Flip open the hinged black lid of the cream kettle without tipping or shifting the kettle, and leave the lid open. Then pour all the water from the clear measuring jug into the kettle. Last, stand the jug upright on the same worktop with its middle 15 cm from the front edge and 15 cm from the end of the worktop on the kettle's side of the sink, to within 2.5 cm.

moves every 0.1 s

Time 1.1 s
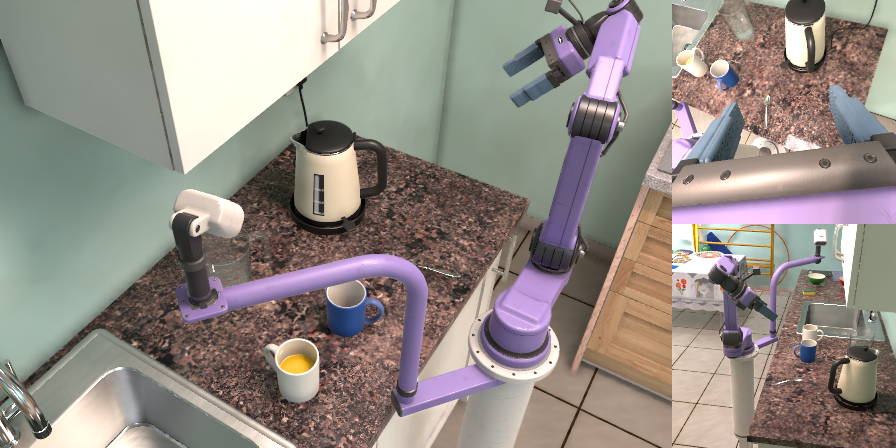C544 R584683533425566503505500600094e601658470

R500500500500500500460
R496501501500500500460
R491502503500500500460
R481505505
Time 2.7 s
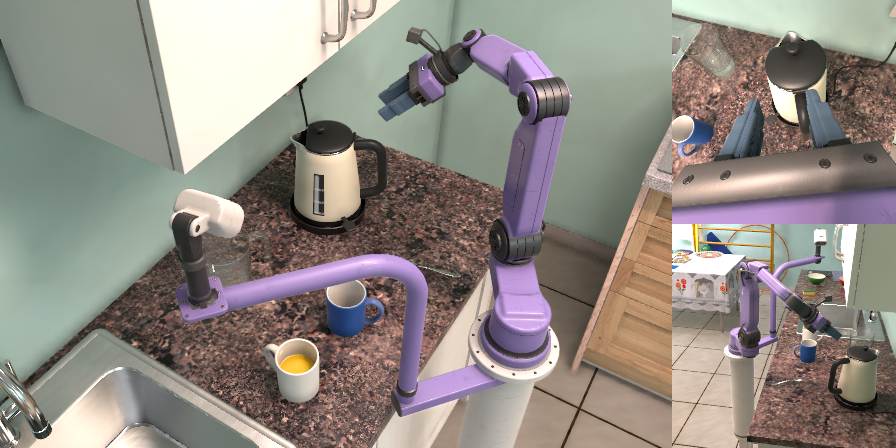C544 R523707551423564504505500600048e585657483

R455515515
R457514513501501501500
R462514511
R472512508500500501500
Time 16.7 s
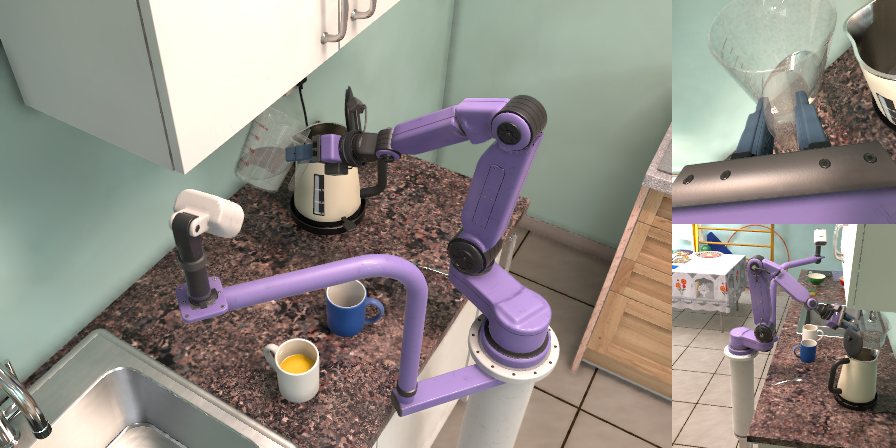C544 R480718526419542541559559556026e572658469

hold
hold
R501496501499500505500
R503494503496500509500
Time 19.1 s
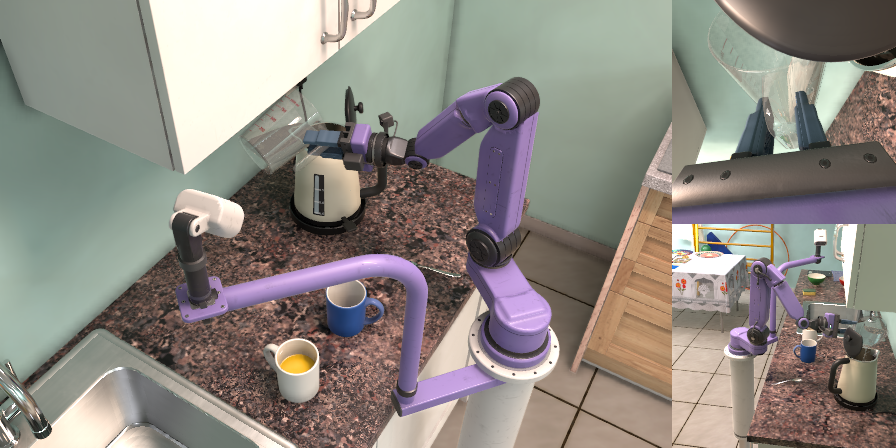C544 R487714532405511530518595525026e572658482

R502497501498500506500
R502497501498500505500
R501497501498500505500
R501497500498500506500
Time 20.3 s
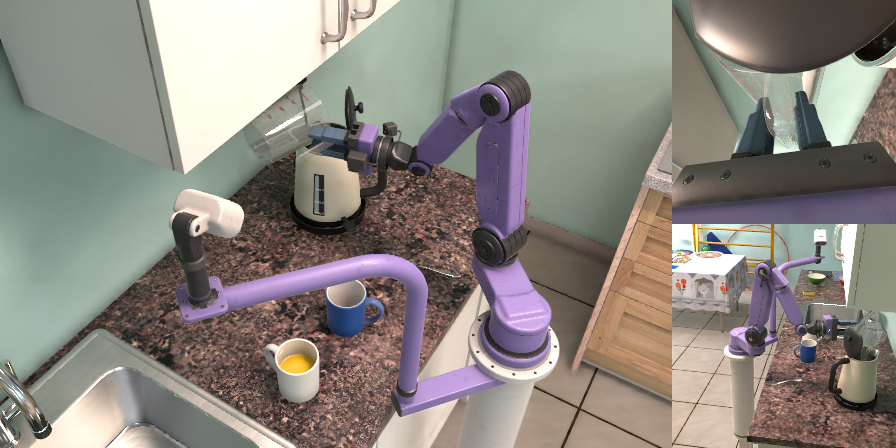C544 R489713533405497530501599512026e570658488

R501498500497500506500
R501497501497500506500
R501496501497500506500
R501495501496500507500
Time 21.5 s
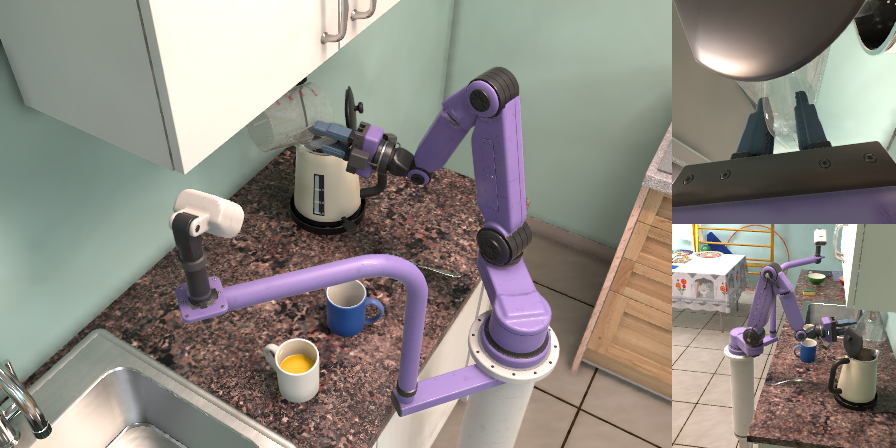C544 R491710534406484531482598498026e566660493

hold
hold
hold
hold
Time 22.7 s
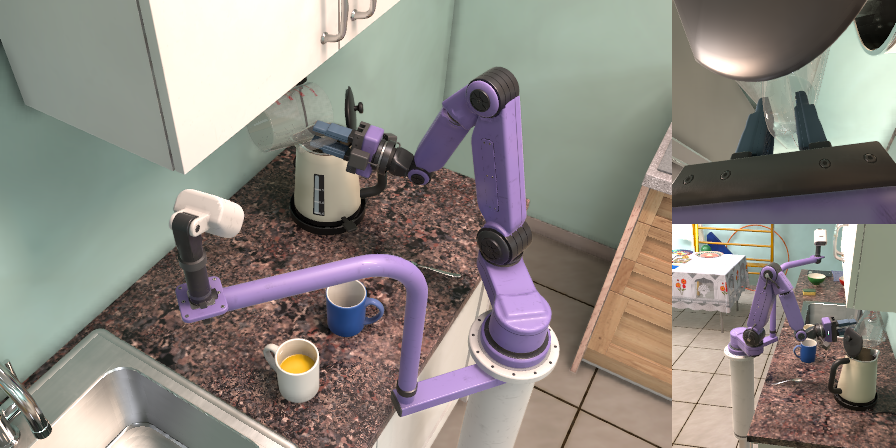C544 R491710534406484531482598498026e567660493

hold
hold
hold
hold
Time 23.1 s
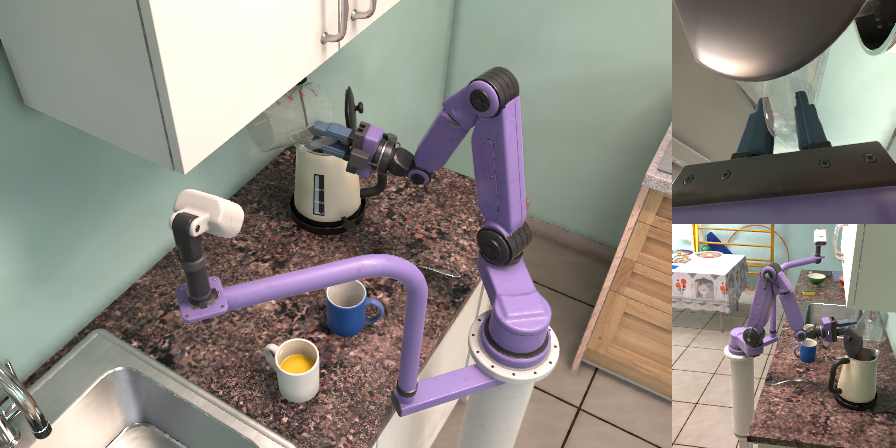C544 R491710534406484531482598498026e567660493

hold
hold
hold
hold
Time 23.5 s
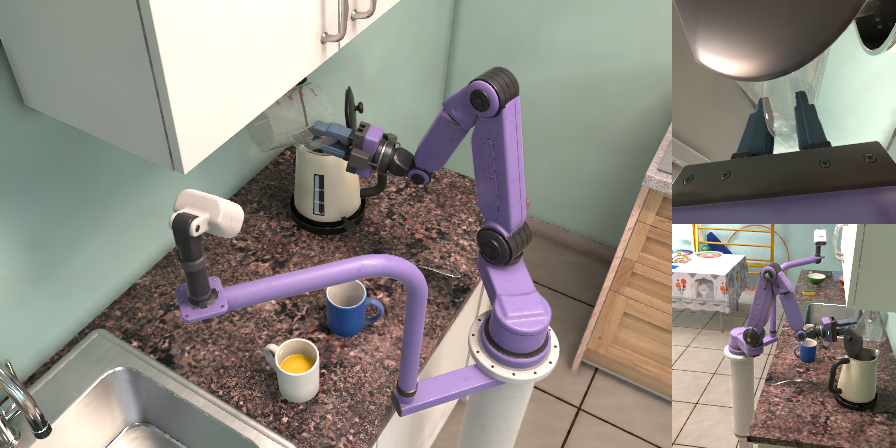C544 R491710534406484531482598498026e567660493

hold
hold
hold
hold
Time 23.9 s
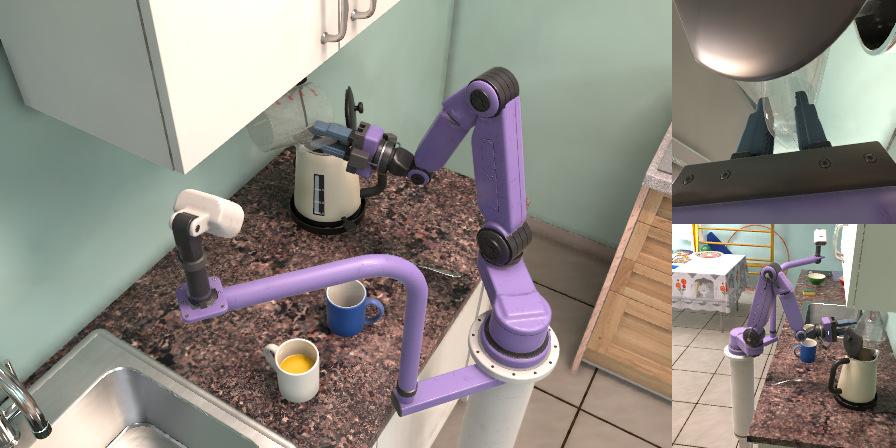C544 R491710534406484531482598498026e567660493

hold
hold
hold
hold
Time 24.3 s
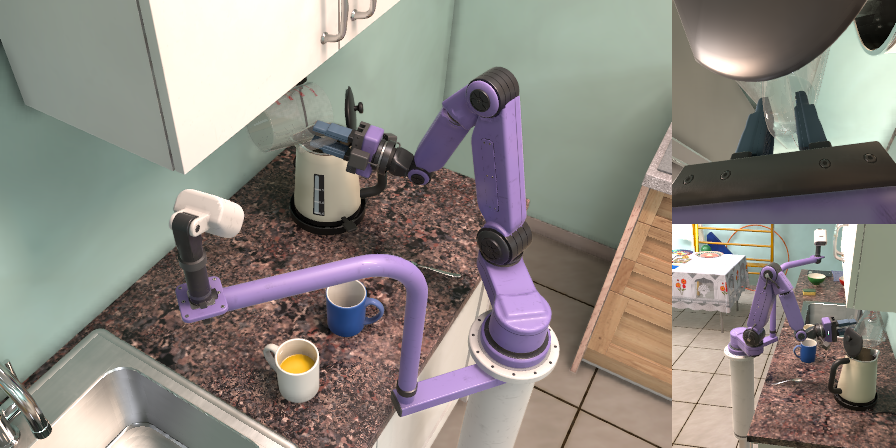C544 R491710534406484531482598498026e567660493

hold
hold
hold
hold
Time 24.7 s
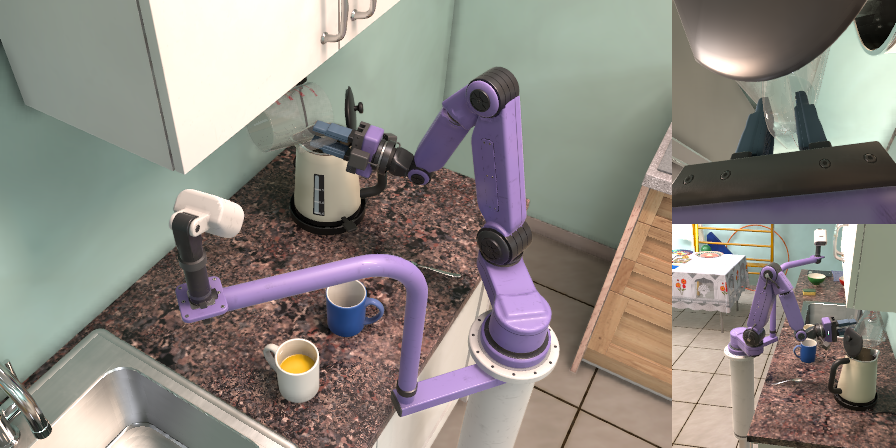C544 R491710534406484531482598498026e567660493

hold
hold
hold
hold
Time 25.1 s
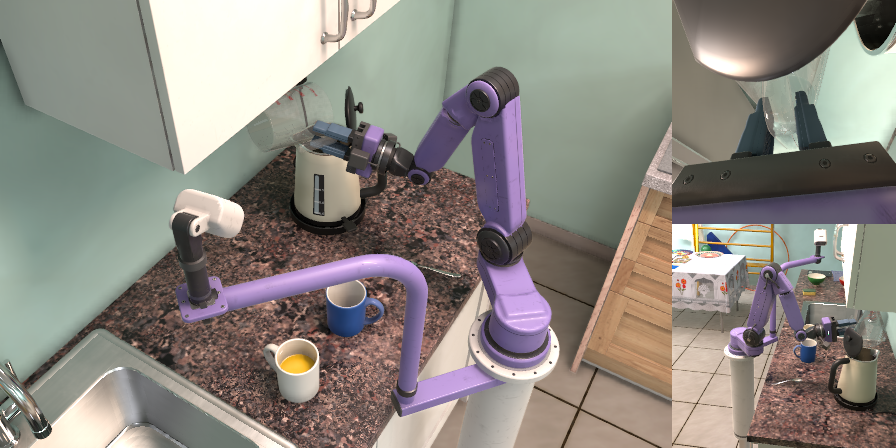C544 R491710534406484531482598498026e567660493

hold
hold
hold
hold
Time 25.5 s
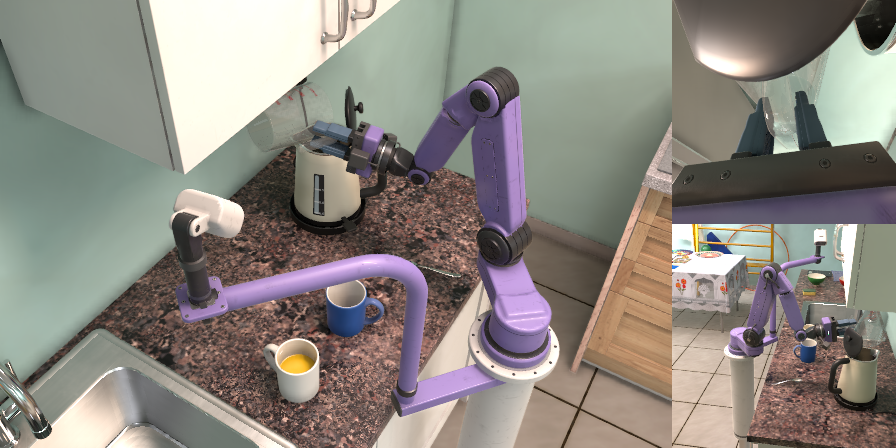C544 R491710534406484531482598498026e567660493

hold
hold
hold
hold
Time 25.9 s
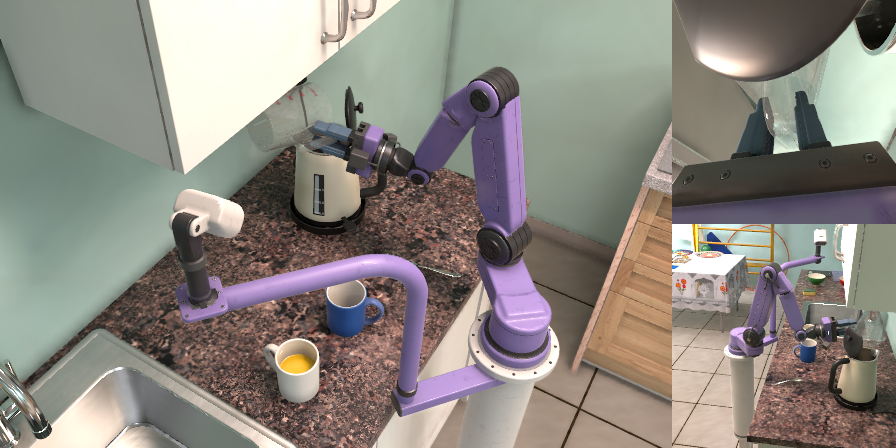C544 R491710534406484531482598498026e567660493

hold
hold
hold
hold
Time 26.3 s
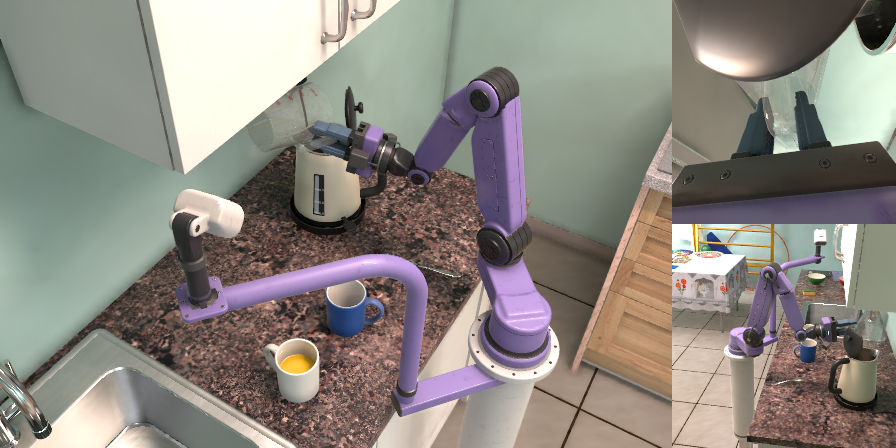C544 R491710534406484531482598498026e567660493

hold
hold
hold
hold
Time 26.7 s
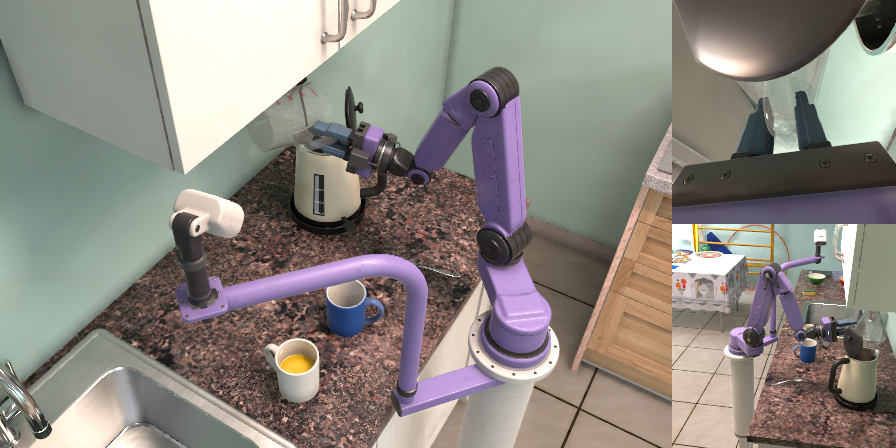C544 R491710534406484531482598498026e567660493

hold
hold
hold
R498498497504498499500
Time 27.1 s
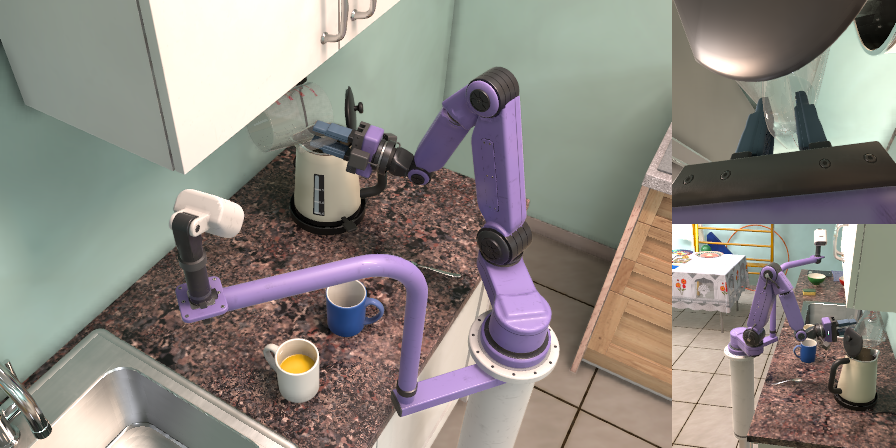C544 R490710534406484531483598498026e567660493

R496498494508497496500
R497499490513496493500
R499500485518494491500
R503501482521493489500
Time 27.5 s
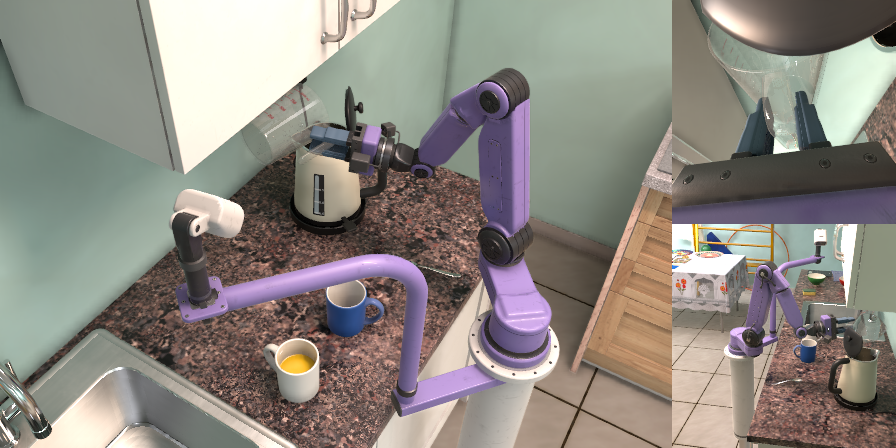C544 R490710529402491520495598520026e570659491

R506503481522492488500
R509505482522492487500
R512505483522493487500e526498485
R515506484523493488500e531499488
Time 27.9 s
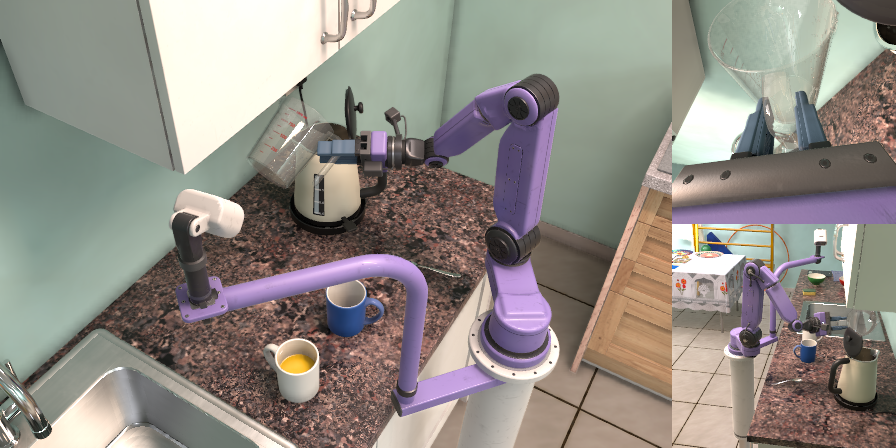C544 R494713521401509508512584552026e580658484

R518507485523492488500e530499489
R520508488522492488500e529500488
R522509490522492488500e528500489
R525510492522492488500e527500488
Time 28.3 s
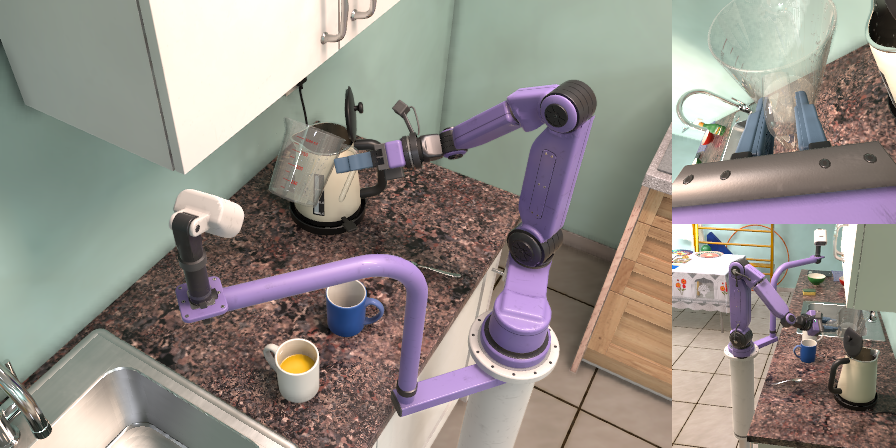C544 R504718516404528502518557580026e593657479

R528510494522492488500e526500486
R531512497522492488500e523500485
R535513500522492488500
R541516505522492488500
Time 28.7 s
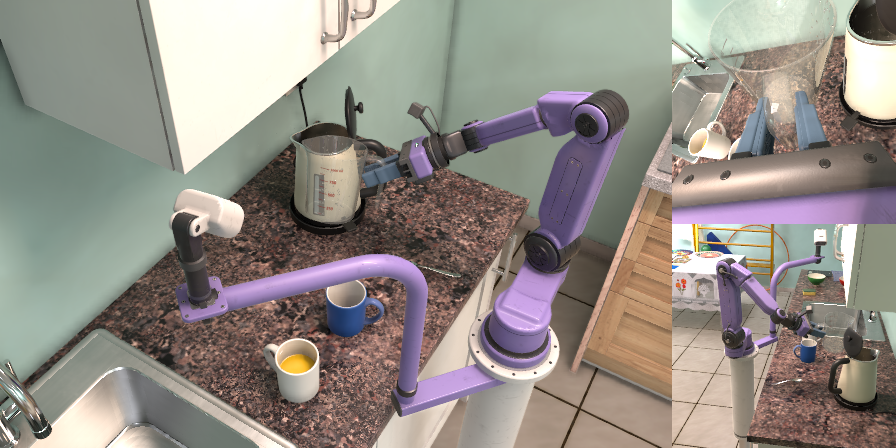C544 R519724515412547503515523596026e604658472

R546517510521493488500
R548518515516495491500
R549519519510497496500
R547520522504499499500e491499511
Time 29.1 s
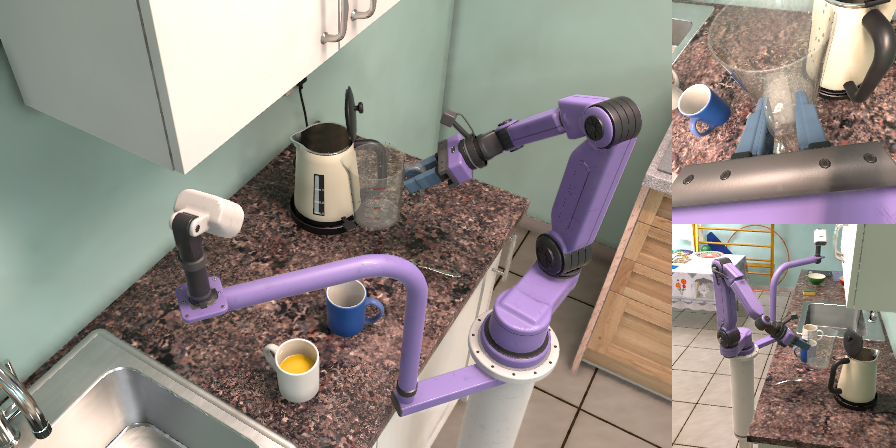C544 R541732522418557508509500600026e607658469

R545520524e487500522
R544520527e491501534
R544520530e498503543
R542521532e504506548
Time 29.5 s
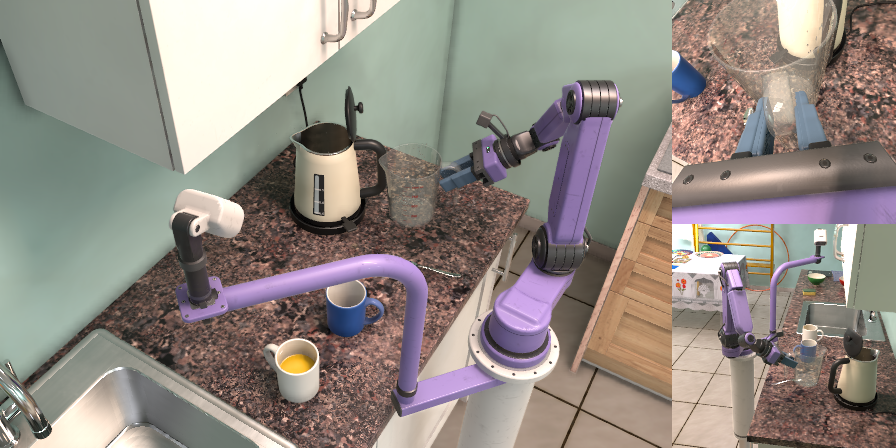C544 R560742534418557507509500600026e604658483

R540523533e511510550
R536524533e515514548
R532524531
R524521525
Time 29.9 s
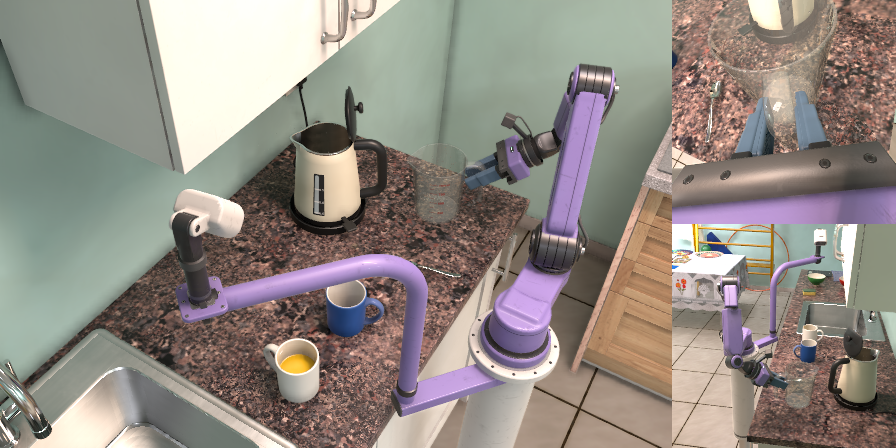C544 R576753548418557507509500600026e610664504

R517517518
R510513511
R505510506
R502508504
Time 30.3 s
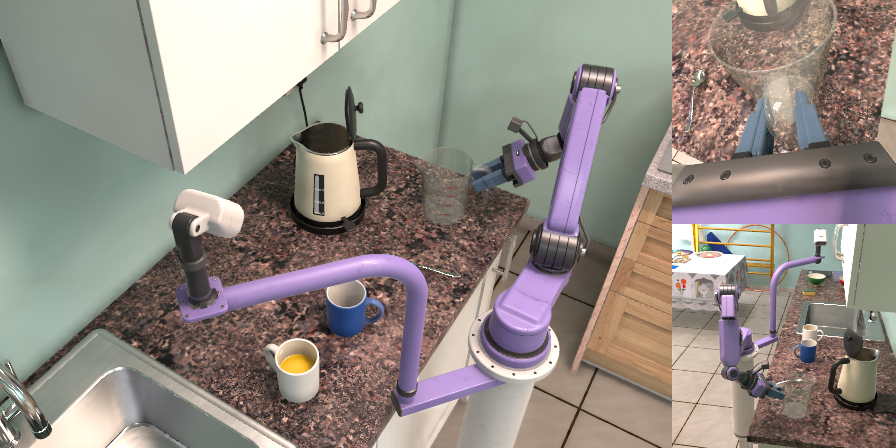C544 R580759552418557508510500600026e615669512

R501507502
R501504501
hold
hold
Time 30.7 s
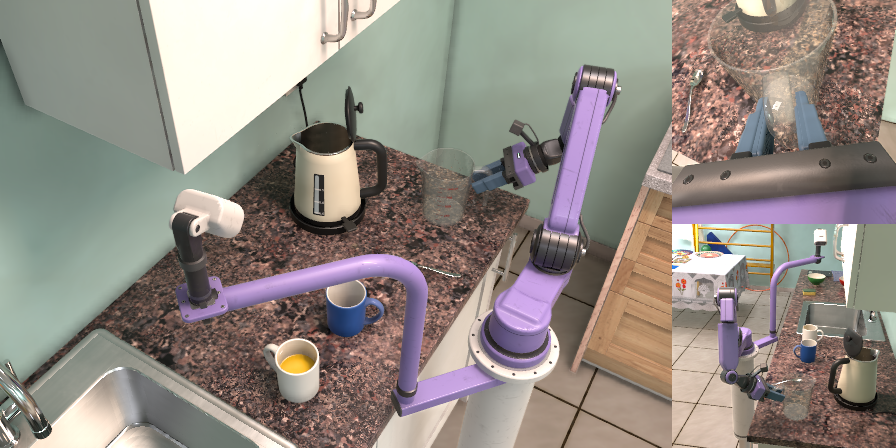C544 R580760553417555508509500600026e616671514

R500502500500500496526
hold
hold
hold
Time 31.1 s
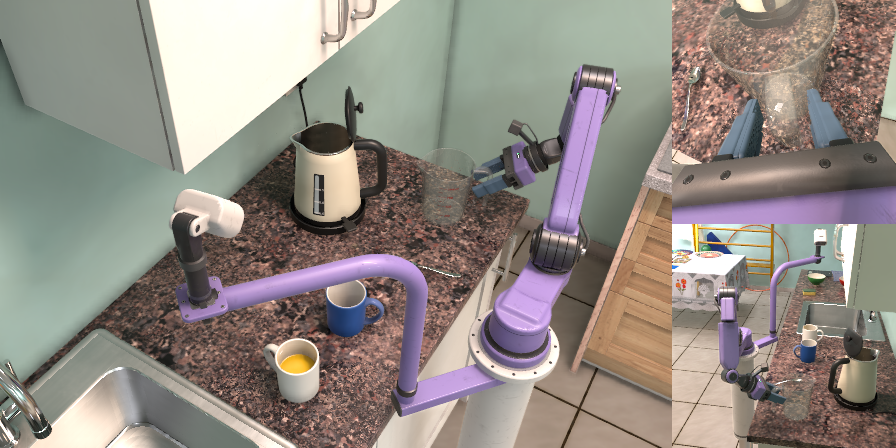C544 R580760553418557508509500600052e616671514

hold
hold
hold
R504497500
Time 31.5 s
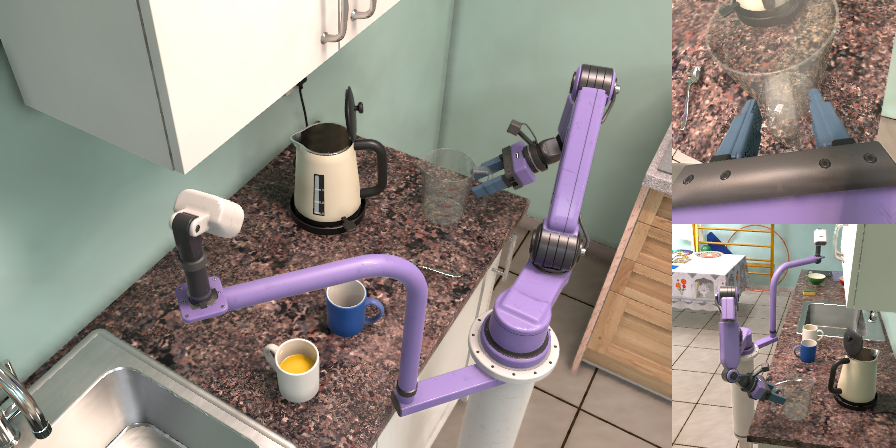C544 R580760553419558508509500600052e615670514

R511492499
R519485498
R525478498
R526475497e504492484
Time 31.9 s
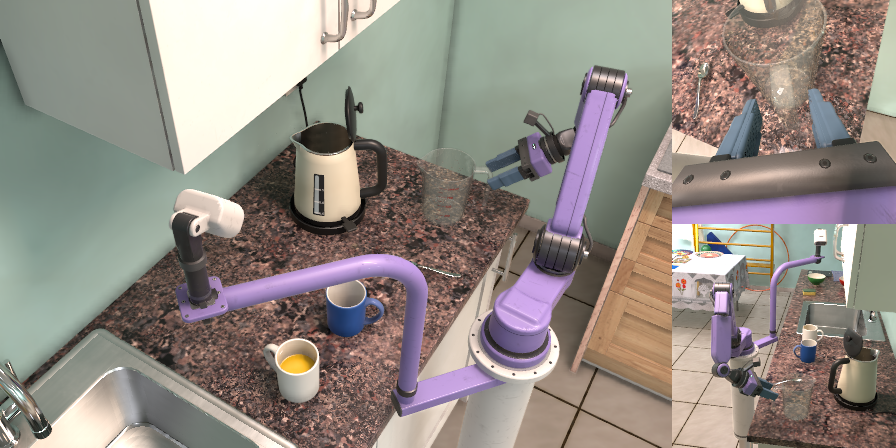C544 R589752552419558508510500600052e618668508

R524474497e501492486
R517479498e500494489
R510485499
R504492500
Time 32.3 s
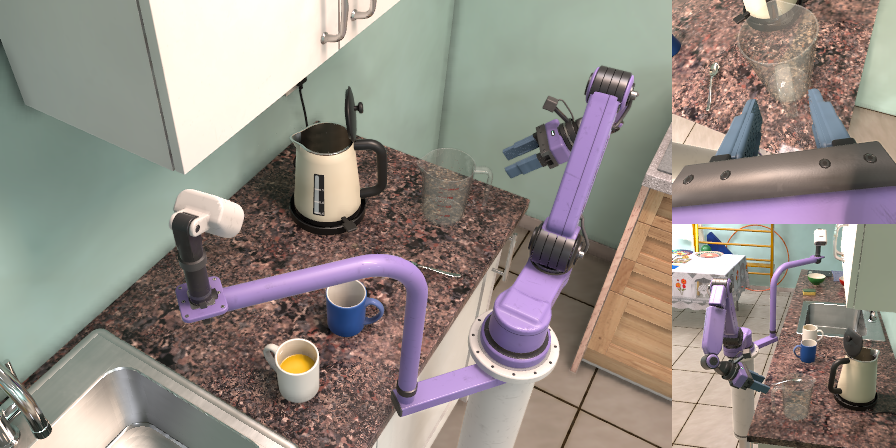C544 R596744551419558508509500600052e618665503

R502498500
hold
R500500500
hold
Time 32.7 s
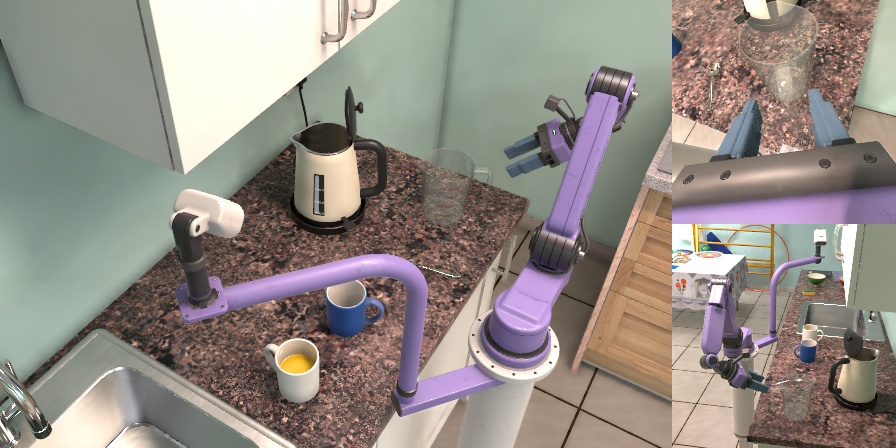C544 R596744551419558508509500600052e619665503

hold
hold
R500501500
hold
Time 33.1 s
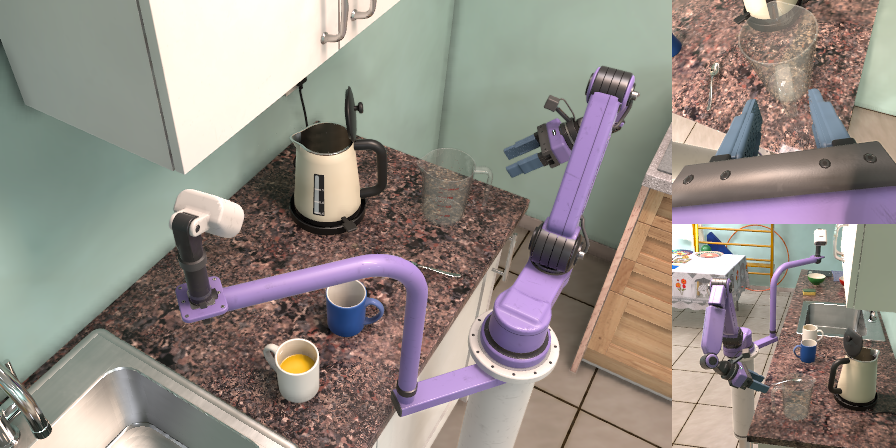C544 R596744551419558508509500600052e619665503

R500501500
hold
hold
hold
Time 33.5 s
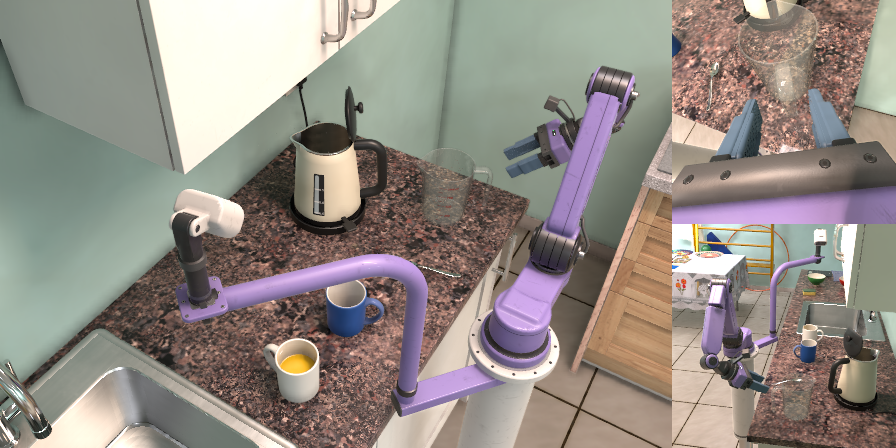C544 R596744551419558508509500600052e619665503

hold
hold
hold
hold
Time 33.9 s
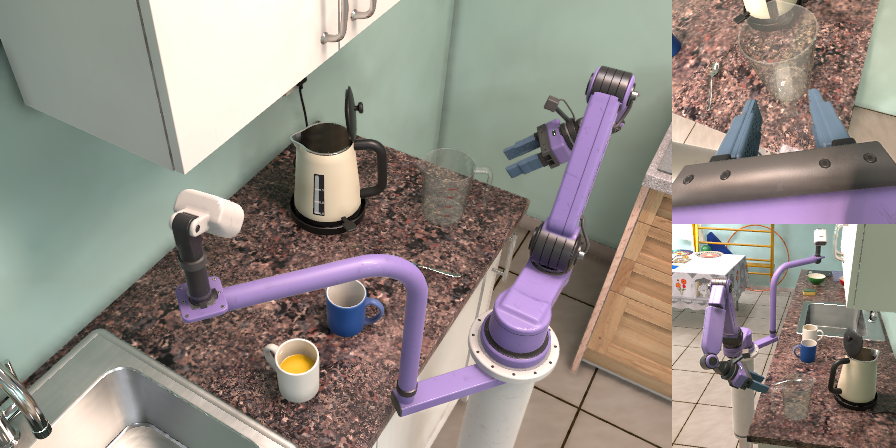C544 R596744551419558508509500600052e619665503

hold
hold
hold
hold
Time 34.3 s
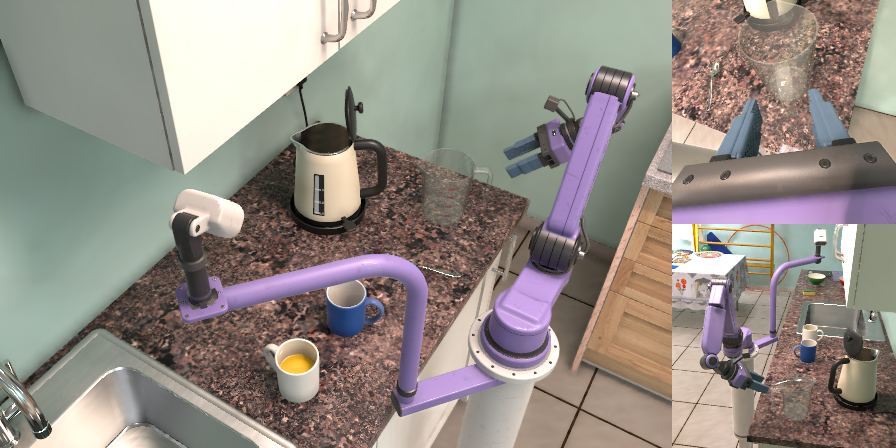C544 R596744551419558508509500600052e619665503

hold
hold
hold
hold
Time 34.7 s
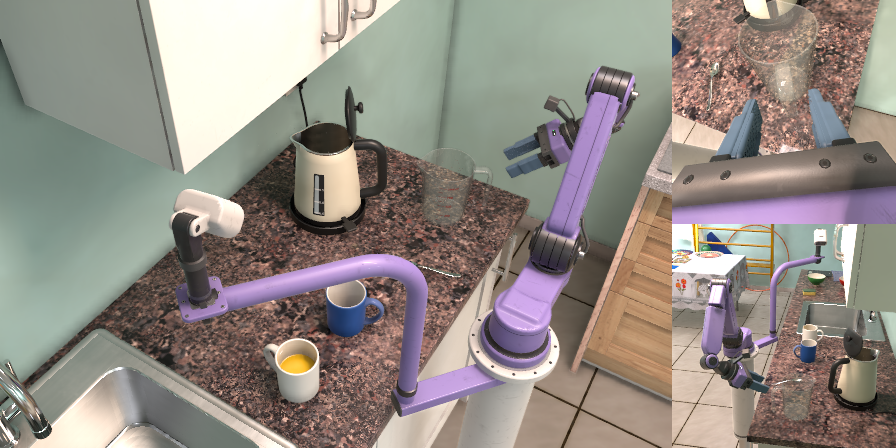C544 R596744551419558508509500600052e619665503

hold
hold
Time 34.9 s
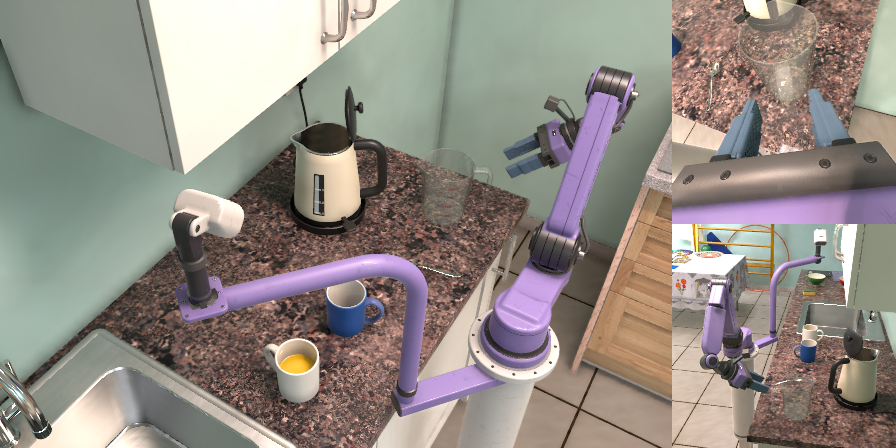C544 R596744551419558508509500600052e619665503

hold
hold
hold
hold
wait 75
done
